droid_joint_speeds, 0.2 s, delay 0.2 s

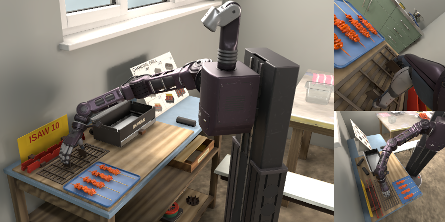R joints 62 43 -79 49 119 -47 -68, 586 -270 36, 2 3 -100, 61 79 4, 81, tips 14 -12 101, 17 96 99, 3 94 103, -11 94 100, -24 89 85. Torso joints 686. Base. Camera 489 1067 844, -20 -89 -41, -98 21 2

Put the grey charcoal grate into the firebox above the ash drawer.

[0.06, 0.09, -0.03, 0.17, -0.06, 0.00, 0.14, 0.01, 0.000, 0.000, 0.000, 0.000, 0.000, 0.000, 0.000, 0.000, 0.000, 0.000, 0.000, 0.000, 0.000, 0.000, 0.000, 0.000, 0.000, 0.000, 0.00]
